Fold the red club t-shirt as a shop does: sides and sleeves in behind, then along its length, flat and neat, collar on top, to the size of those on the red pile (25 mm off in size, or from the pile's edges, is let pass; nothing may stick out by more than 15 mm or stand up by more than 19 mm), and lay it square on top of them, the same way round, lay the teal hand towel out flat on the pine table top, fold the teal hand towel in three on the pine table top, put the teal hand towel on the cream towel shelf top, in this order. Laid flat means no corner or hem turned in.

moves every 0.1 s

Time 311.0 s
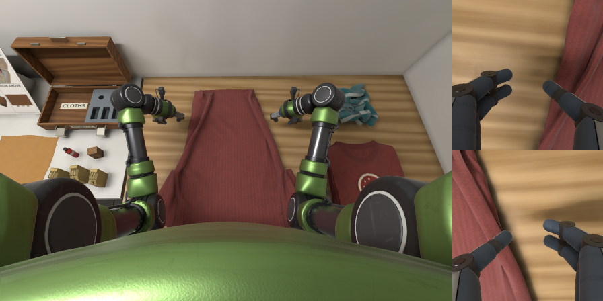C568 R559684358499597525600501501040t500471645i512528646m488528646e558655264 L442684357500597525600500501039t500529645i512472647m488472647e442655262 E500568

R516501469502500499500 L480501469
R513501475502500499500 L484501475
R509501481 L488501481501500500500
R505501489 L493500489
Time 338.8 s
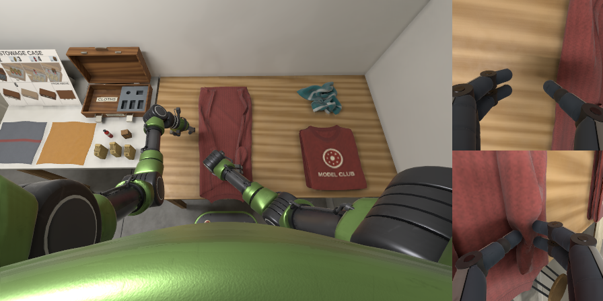C568 R514748323568573509573432501022t500480645i512519646m488519646e542654263 L446736370500598517600500501040t500529645i512472646m488472646e441651280 E500568

R499497499500500506500i500515500
R499496499500500507500t500495500i500506500m500506500
R499496499500500507500m500501500
R499493499500500507500
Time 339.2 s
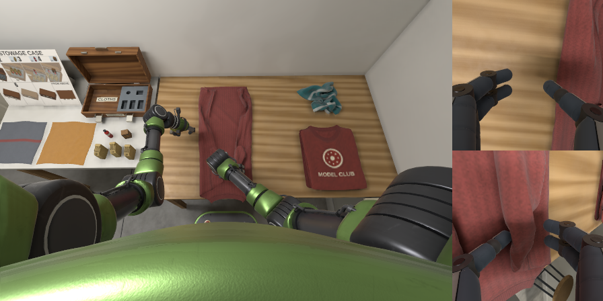C568 R513747323562578509579438501041t500470645i512528646m488529646e545655261 L446736370500598517600500501040t500529645i512472646m488472646e440651280 E500568

R498489499500500507500
R498484500500500507500
R499481499500500507500
R499481499500500507500
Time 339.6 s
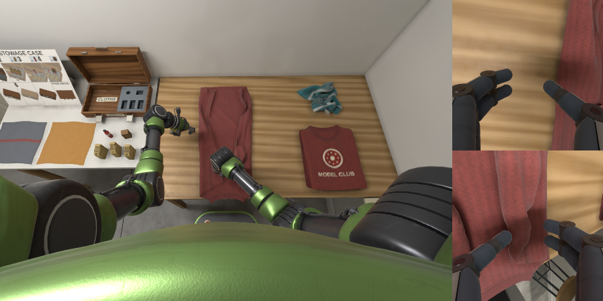C568 R512742323554583509584445501041t500471645i512528646m488529646e549656257 L446736370500598517600500501040t500529645i512472646m488472646e440651280 E500568

R500483499500500508500
R503486502500500509500
R508489506501500509500
R513491512501500510500
